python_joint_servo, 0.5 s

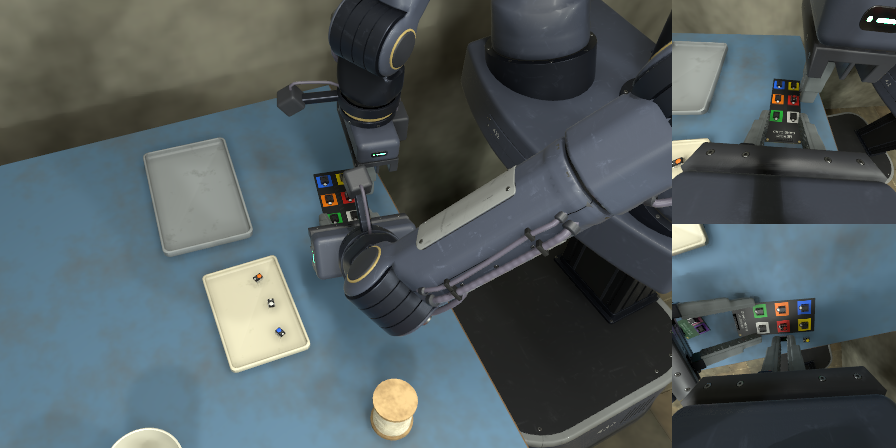R joints -48 42 -29 104 0 47 39, 420 -42 831, 0 0 -100, -27 -96 0, 9. L joints -3 52 0 91 40 59 51, 463 -6 816, -23 -79 -57, -96 28 0, 42. Torso joints 423. Camera 736 463 1511, -30 -53 -79, -88 47 1
right.servo_j([-0.831, 0.726, -0.502, 1.814, 0.008, 0.813, 0.688])
right.gripper.move(0.009)
left.servo_j([-0.045, 0.903, -0.003, 1.589, 0.706, 1.027, 0.884])
left.gripper.move(0.042)
torso.move(0.423)

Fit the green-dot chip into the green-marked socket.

right.servo_j([-0.775, 0.823, -0.477, 1.633, 0.030, 0.890, 0.676])
right.gripper.move(0.000)
left.servo_j([-0.051, 0.913, -0.012, 1.593, 0.696, 1.005, 0.883])
torso.move(0.422)
